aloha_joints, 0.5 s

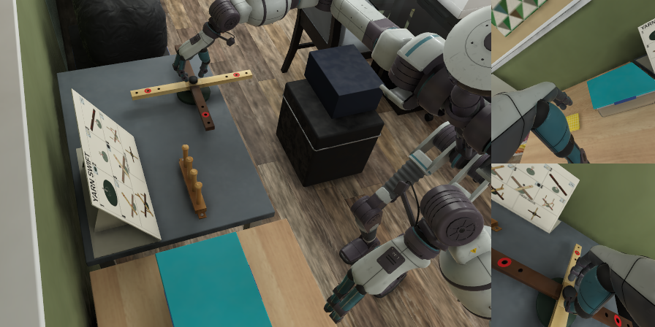R joints 132 103 -96 102 76 -58 23, 574 -743 97, -1 1 -100, 94 -34 -1, 35, tips 21 30 153, 33 86 154, 9 85 154. L joints 110 41 -37 105 57 -111 41, 765 235 345, 0 0 -100, -100 0 0, 119, tips 22 14 152, 30 -130 154, 6 -130 154. Torso joints 332. Base. Camera 1218 364 1210, -40 -47 -78, -82 57 8
[1.922, 0.713, -0.646, 1.838, 0.999, -1.931, 0.714, 1.00, 0.022, 0.014, 0.152, 0.030, -0.130, 0.154, 0.006, -0.130, 0.154, 2.309, 1.797, -1.677, 1.785, 1.323, -1.018, 0.394, 0.29, 0.021, 0.030, 0.153, 0.033, 0.086, 0.154, 0.009, 0.085, 0.154, 0.332, 0.000, 0.000, 0.000]

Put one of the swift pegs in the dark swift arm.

[1.921, 0.713, -0.646, 1.836, 0.998, -1.929, 0.713, 1.00, 0.022, 0.014, 0.152, 0.030, -0.130, 0.154, 0.006, -0.130, 0.154, 2.306, 1.727, -1.577, 1.821, 1.291, -1.148, 0.508, 0.29, 0.021, 0.030, 0.153, 0.033, 0.086, 0.154, 0.009, 0.085, 0.154, 0.332, 0.000, 0.000, 0.000]
